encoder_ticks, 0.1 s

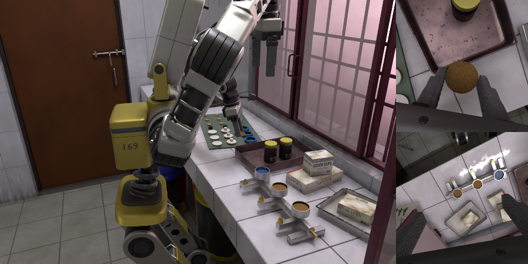R joints 160 31 -110 83 -33 115 -125, 303 -157 1324, 0 0 -100, 0 100 0, 110. L joints 94 76 -89 137 -95 82 40, 345 243 966, 23 -9 -97, -37 -93 0, 45. Torso joints 394. Base. Camera 40 -963 1506, 10 91 -40, 99 -12 -4
3868,2396,792,2992,1676,3359,622,110,3112,2908,1041,3609,967,2977,2505,45,394,0,0,2048

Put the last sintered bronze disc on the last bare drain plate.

3869,2396,790,2991,1677,3359,621,110,3122,2775,1031,3591,969,2969,2519,40,394,0,0,2048
